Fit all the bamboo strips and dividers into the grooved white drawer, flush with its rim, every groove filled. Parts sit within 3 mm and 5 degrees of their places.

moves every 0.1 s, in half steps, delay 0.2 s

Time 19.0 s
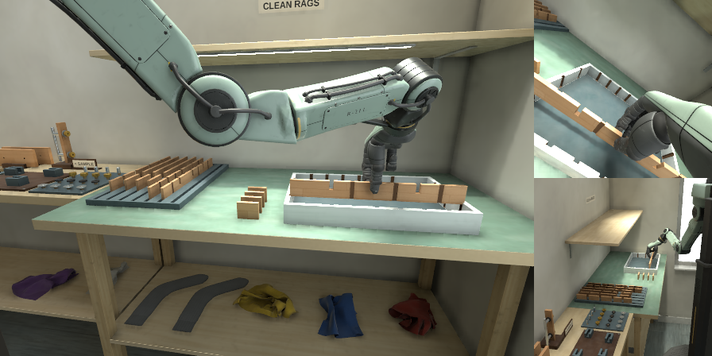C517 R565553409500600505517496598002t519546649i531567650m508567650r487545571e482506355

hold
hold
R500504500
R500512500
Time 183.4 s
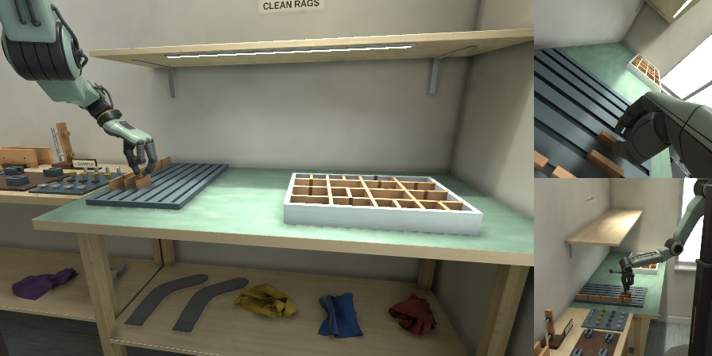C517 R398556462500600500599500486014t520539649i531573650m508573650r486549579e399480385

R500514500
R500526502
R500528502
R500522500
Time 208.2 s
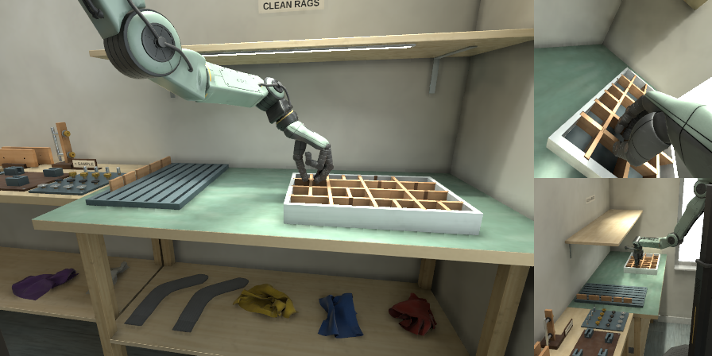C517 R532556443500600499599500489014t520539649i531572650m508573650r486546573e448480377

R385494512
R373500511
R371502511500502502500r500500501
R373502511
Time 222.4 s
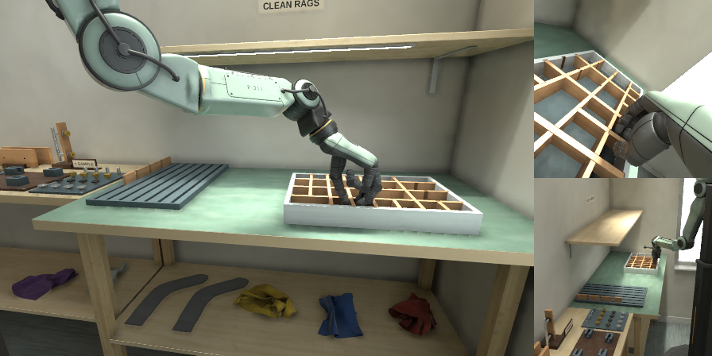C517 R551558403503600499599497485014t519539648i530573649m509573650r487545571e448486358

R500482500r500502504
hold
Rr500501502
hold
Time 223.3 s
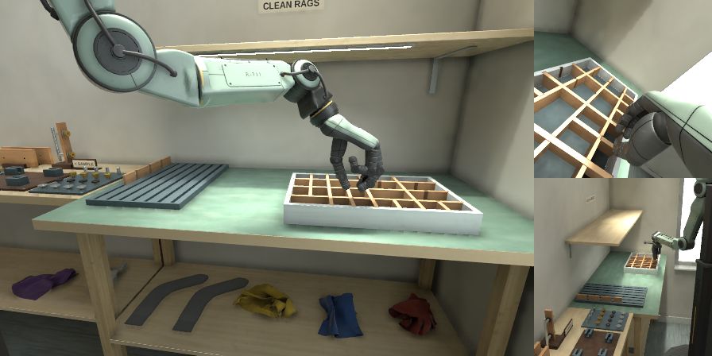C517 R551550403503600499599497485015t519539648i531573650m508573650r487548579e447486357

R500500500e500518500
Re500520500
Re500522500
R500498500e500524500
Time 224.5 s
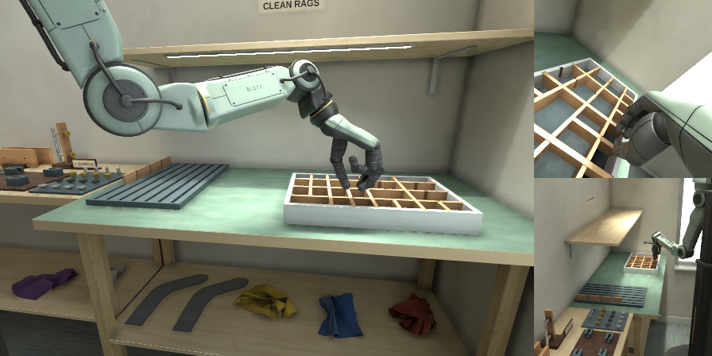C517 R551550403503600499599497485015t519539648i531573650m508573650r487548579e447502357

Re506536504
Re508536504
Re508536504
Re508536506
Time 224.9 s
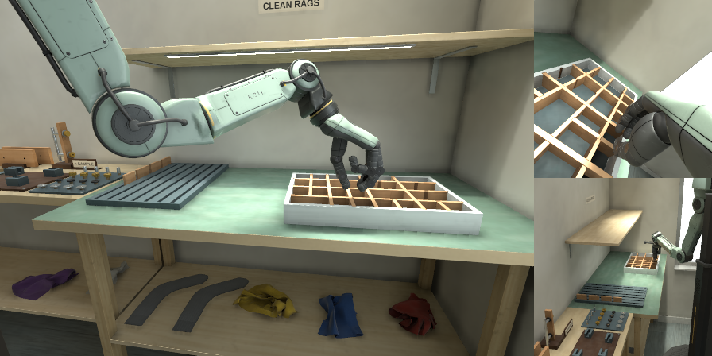C517 R551550403503600499599497485015t519539648i531573650m508573650r487548579e448510358

Re510536506
Re510536506
Re512534506
Re512534508
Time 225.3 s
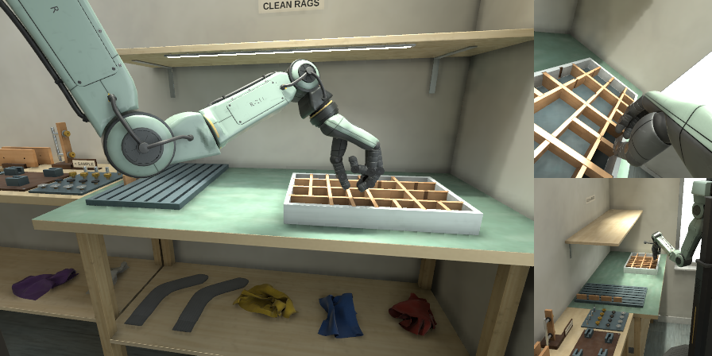C517 R551550403503600499599497485015t519539648i531573650m508573650r487548579e449518359

Re512534508
Re512534508
Re514534509
Re514534509
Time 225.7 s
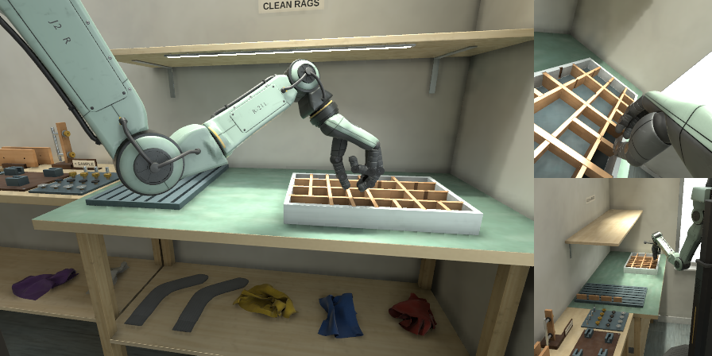C517 R551550403503600499599497485015t519539648i531573650m508573650r487548579e452526361

Re516532511
Re516532511
Re516532511
R500502500e516532511
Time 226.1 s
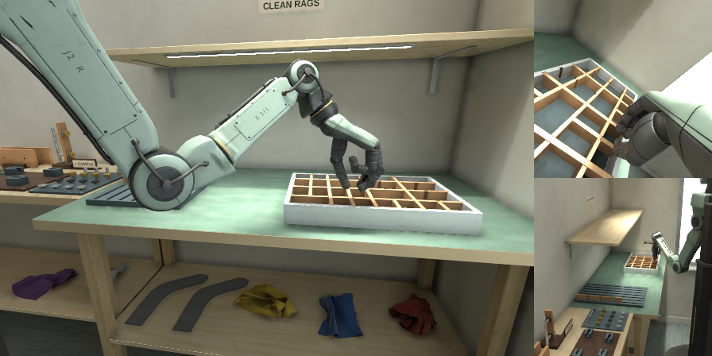C517 R551550403503600499599497485015t519539648i531573650m508573650r487548579e455534363

Re516526511
Re514520509
Re510518506
Re510516506
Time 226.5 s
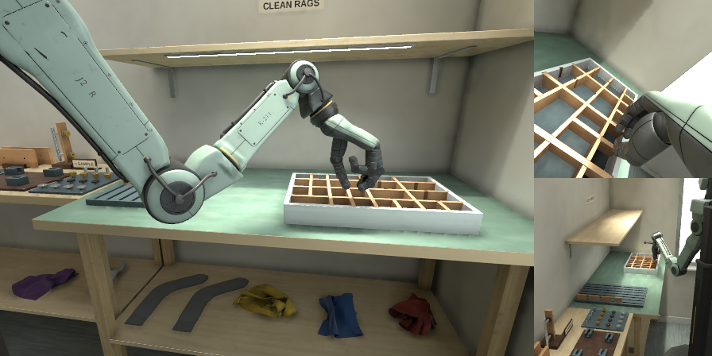C517 R551550403503600499599497485015t519539648i531573650m508573650r487548579e458541365

Re508512504
Re506510504
R500502500
Re504508502
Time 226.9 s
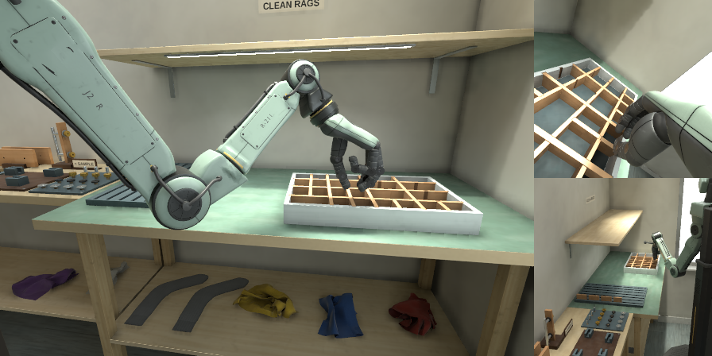C517 R551550403503600499599497485015t519539648i531573650m508573650r487548579e460544366

hold
hold
hold
hold
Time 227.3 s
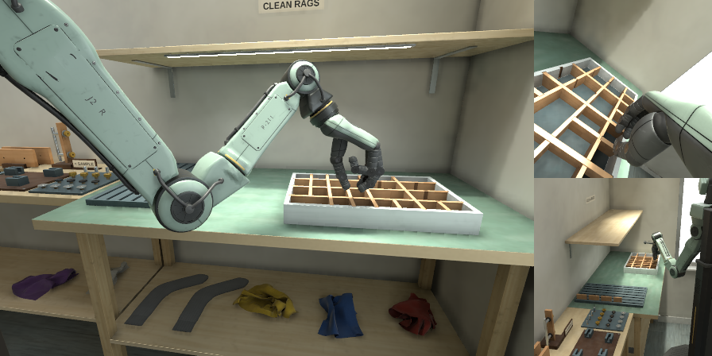C517 R551550403503600499599497485015t519539648i531573650m508573650r487548579e461546367

R494502512500492500500
R487502528500482500500
R480500543500470498500
R474500555502460498500
R465500567502452498500
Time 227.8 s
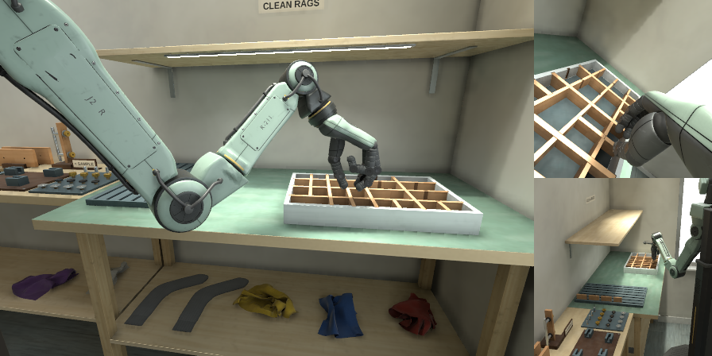C517 R550550406503600499600497492015t519539648i531573650m508573650r487548579e460546367

R461500577502446496500
R457500580502444496500
R453502582502444498500
R449502584502442500500
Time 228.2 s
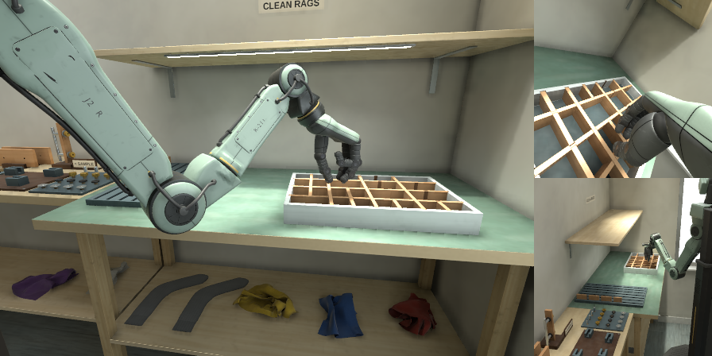C517 R543550421505600501596495528015t519539648i531573650m508573650r487548579e457547367

R447500586504442498500
R441500586504444498500
R437500586504444500500
R431500585504444500500
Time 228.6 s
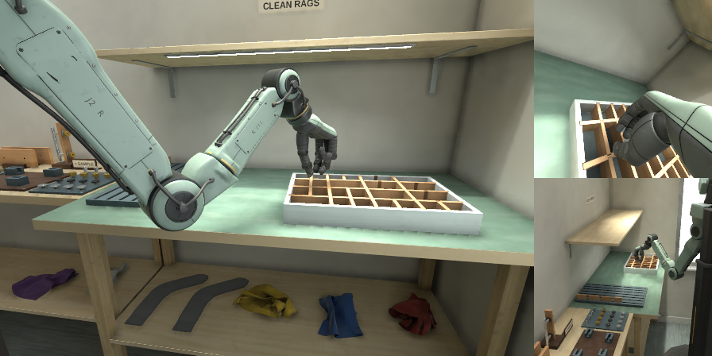C517 R532550440506600504575493566015t519539648i531573650m508573650r487548579e456547370

R427500583504442500500
R421500581504442500500
R415500579504444500500
R407500575504444502500
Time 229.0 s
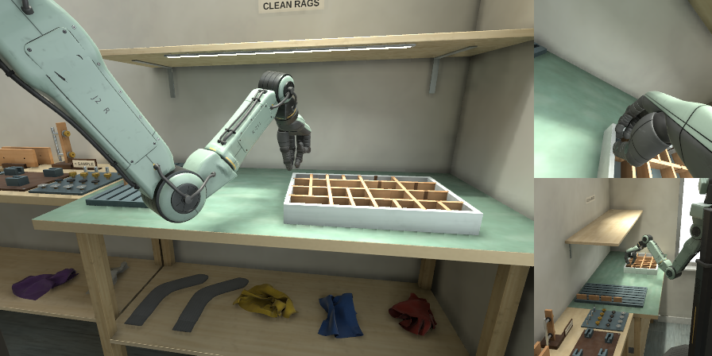C517 R516550459504600508540491591015t519539648i531573650m508573650r487548579e456545375

R403500572504444502500
R399502566504446502500
R396500560504448502500
R392500554504448502500
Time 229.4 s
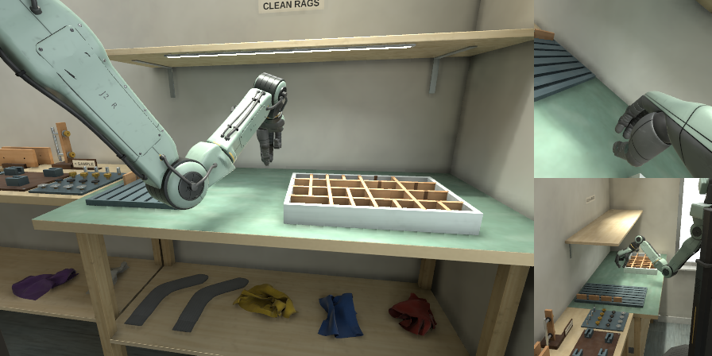C517 R496550476500599511498489599015t519539648i531573650m508573650r487548579e455541383

R390500548504450504500
R388500540502452504500
R387500536502454502500
R383500530502454502500
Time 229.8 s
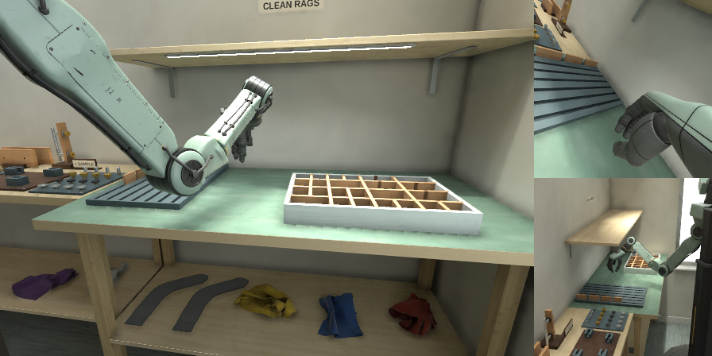C517 R472551489495599512460487591015t519539648i531573650m508573650r487548579e452538392

R381500523502456504500
R381500515502458504500
R380500509502460504500
R380500503502462502500
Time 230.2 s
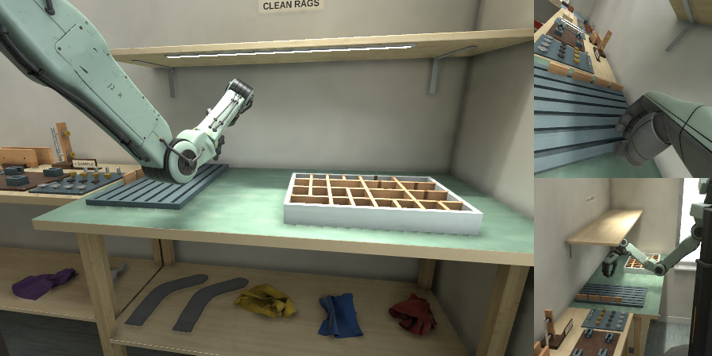C517 R446551496490599511431485571015t519539648i531573650m508573650r487548579e445534400

R380500499500464502500
R380500495500466504500
R382500494502466504500
R388500492502468502500
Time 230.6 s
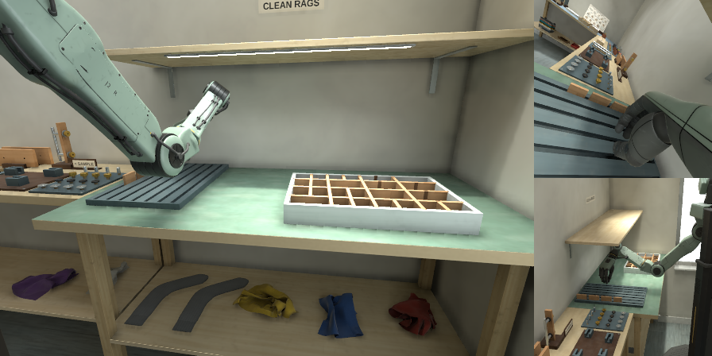C517 R419551497486599508413484547015t519539648i531573650m508573650r487548579e436532406

R396500492500470502500
R410506493500474502500
R430512495500480502500
R460522496500490502500
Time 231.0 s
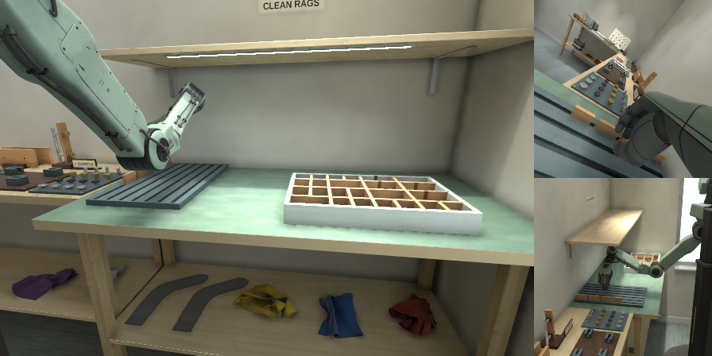C517 R394551495483598504405482524015t519539648i531573650m508573650r487548579e426530410

R486526499500496502500
R500518500
hold
hold
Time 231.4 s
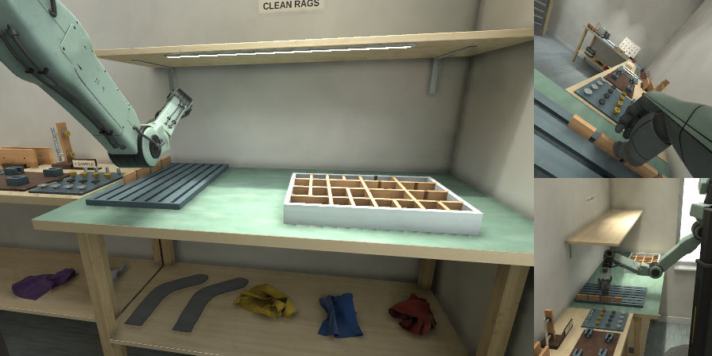C517 R383555495482598502403482514015t519539648i531573650m508573650r487548579e421529412

R500500498
R500502498
R498512500
R498522500
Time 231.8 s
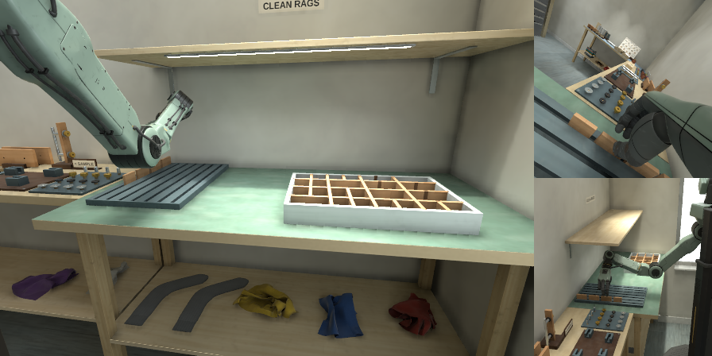C517 R383556495481598503403481514015t519539648i531573650m508573650r487548579e422529411

R500526500502500502500
R500522500
R500514500500500500500
R500510500
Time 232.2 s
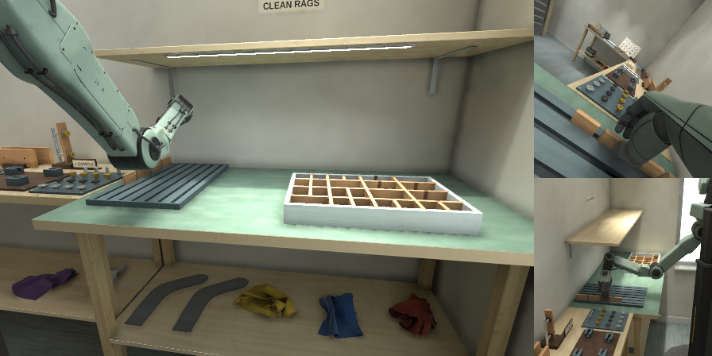C517 R383560495481598503403481514015t519539648i531573650m508573650r487548579e422530410

hold
hold
hold
hold
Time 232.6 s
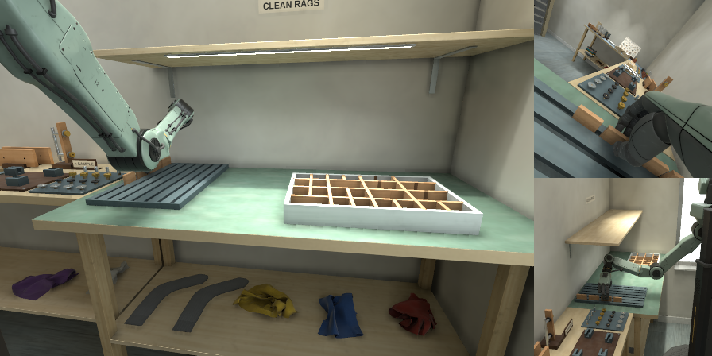C517 R383563495481598503403481514015t519539648i531573650m508573650r487548579e422530410

Ri500499500m500499500
Rt500503500i500495500m500496500
Rm500496500
Rt500503501i500495500m500496500
Rt500503501i500495500m500495500
Rt500499500i500495500
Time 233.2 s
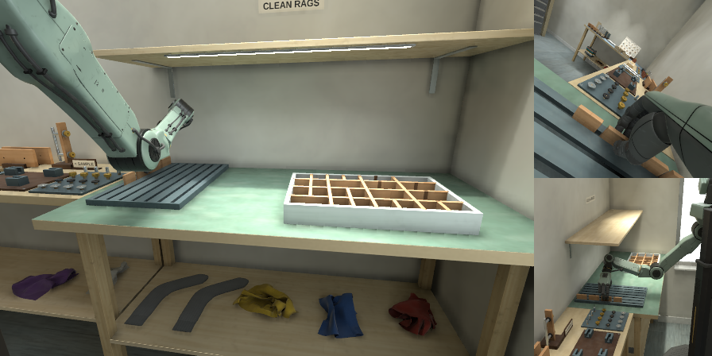C517 R383563495481598503403481514008t519542648i531569650m508570650r487548579e422530410

Rt500502500i500499500m500500499
Rt501508497i499498498m500499498r500500499
Rt502515496i499496498m500497498r500500496
Rt502517494i499493497m499494497
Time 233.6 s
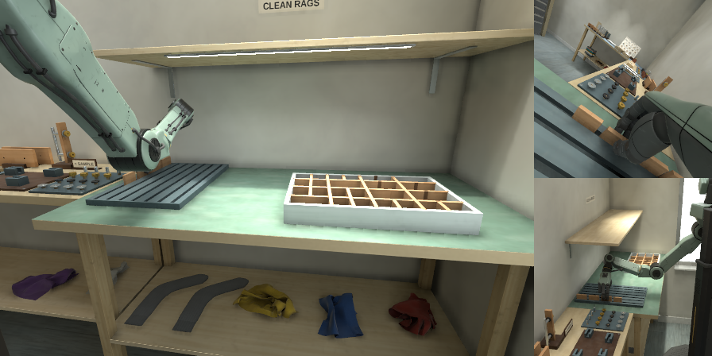C517 R383562495481598503403481514007t519541649i531567650m508567649r487548579e422530410

Rt501515495r500500496
Ri498492497m499493497r500500497
Rr500500497
Rr500501497
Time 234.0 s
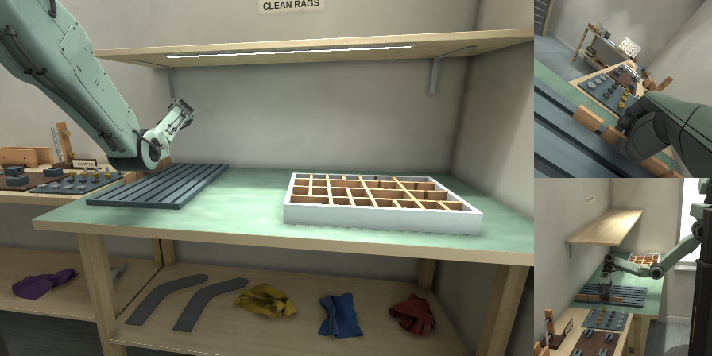C517 R383563495481598503403481514004t520544648i531567650m508568649r487548575e422530410

hold
Rr500497499
Rr500497499
hold
Rr500499499
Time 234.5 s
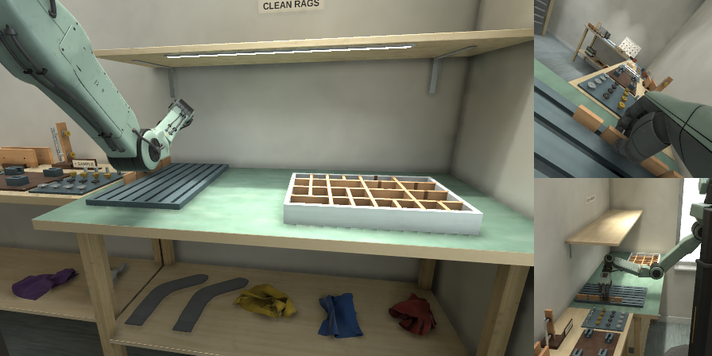C517 R383563495481598503403481514004t519544648i530567650m508568649r487549571e422530410

Rr500499500
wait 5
R500496500
R500490500
R500480500
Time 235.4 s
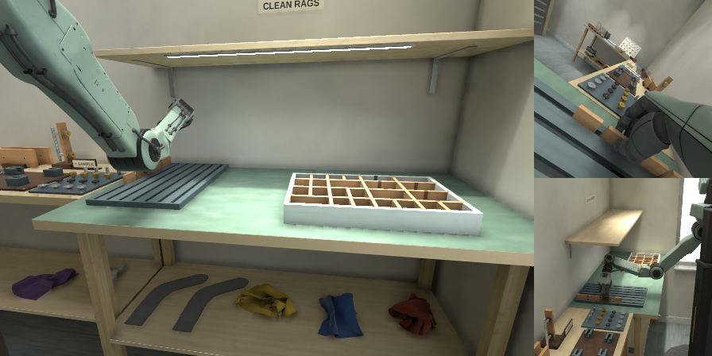C517 R383563495481598503403481514004t519544648i530567650m508568649r487545571e422530410

R500474498
R500468498
R500464500
R500462500
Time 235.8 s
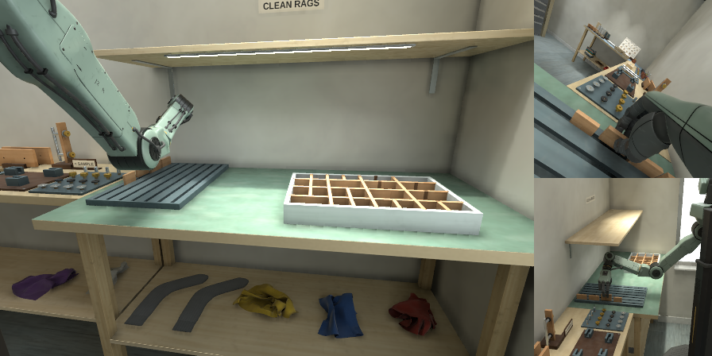C517 R383558495481598503403481514004t519544648i530567650m508568649r487545571e422530411

R504466500500502500500
R522470499500508500500
R548474494500518500500
R578484491500530500500
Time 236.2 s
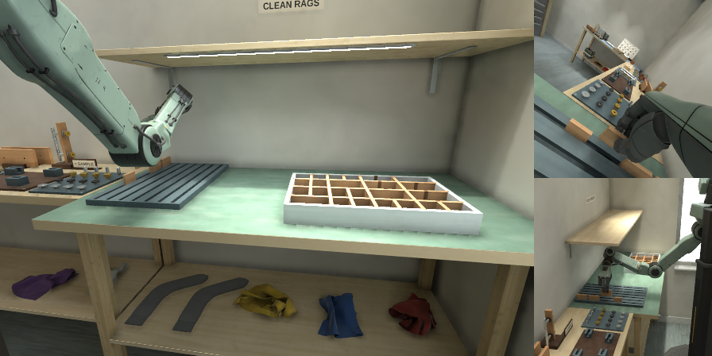C517 R384550495481598504403481516004t519544648i530567650m508568649r487545571e422528412

R602492490500540498500
R615498486500544498500
R619500487500546498500
R621500485500548498500
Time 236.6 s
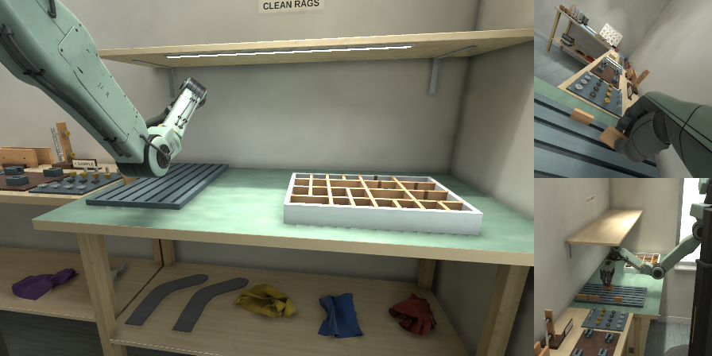C517 R403547493483598509410481539004t519544648i530567650m508568649r487545571e429533406

R621500485500548498500
R619500483498548498500
R619500483498546498500
R619502481500546496500
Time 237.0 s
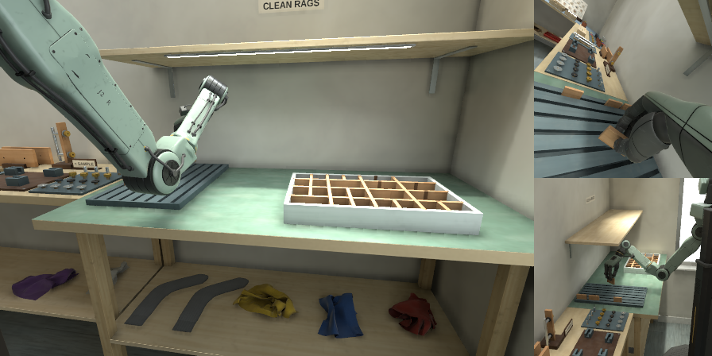C517 R430547489488598514430482569004t519544648i530567650m508568649r487545571e437540396

R617502478500548496500
R617500476498548498500
R619500477498548498500
R617500476498548496500
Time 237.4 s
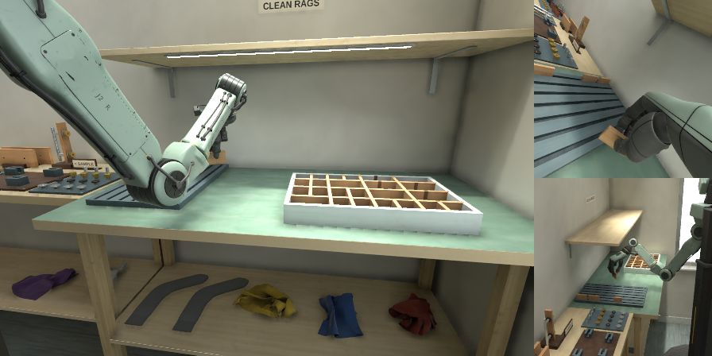C517 R457547485494598517460483590004t519544648i530567650m508568649r487545571e443543388

R617500474498548496500
R617500472498548496500
R617500472498548498500
R615500470498548498500
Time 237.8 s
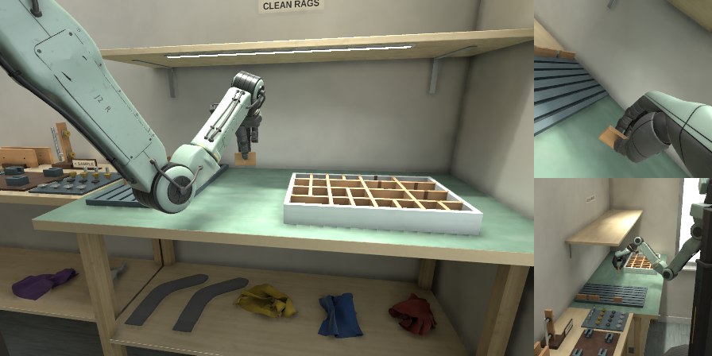C517 R484547479501599516495484599004t519544648i530567650m508568649r487545571e448544383

R615500470498548496500
R615500468498548496500
R617500466498548496500
R615500464498548498500
